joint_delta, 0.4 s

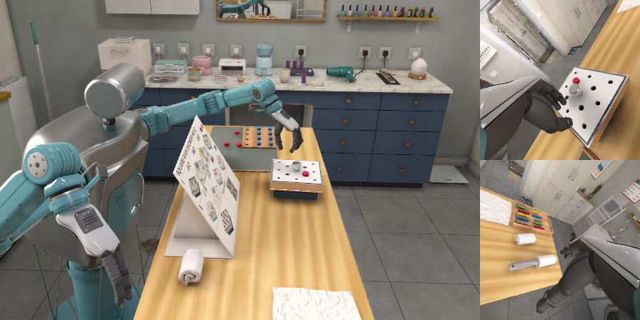R joints 145 84 -82 95 -106 105 -148, 465 -553 1072, 0 0 -100, 87 -50 0, 96, tips 15 -12 123, 21 106 124, 4 106 125. L joints 111 57 -70 90 77 -78 22, 647 325 966, 1 1 -100, -98 18 -1, 28, tips 15 -26 125, 24 -68 125, 6 -68 125. Torso joints 135. Base. Camera 836 -1047 1588, -23 87 -44, 97 26 1

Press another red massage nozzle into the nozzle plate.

R500500500500500500500500 L446679553573648522283500t500500500i500500500m501499501 B500500500
